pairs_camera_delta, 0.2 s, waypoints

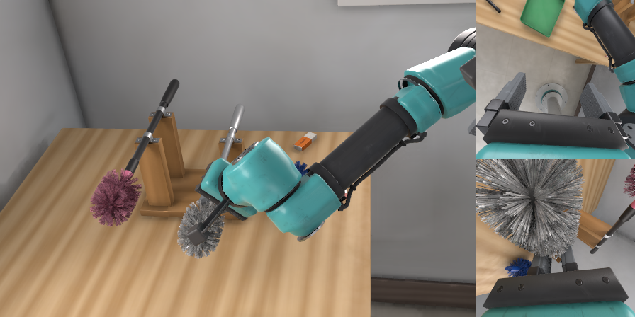R -41 69 1017, -40 25 88, -81 -54 -21, 18. L 300 -3 690, -35 71 62, 6 -64 76, 94. Camera 1575, -10 -80 -59

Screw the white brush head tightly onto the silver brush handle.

R: position x=+0 y=+0 z=-1 rotation rx=-0.2 ry=+0.6 rz=-0.8 grip=-18 | L: position x=+0 y=+0 z=+0
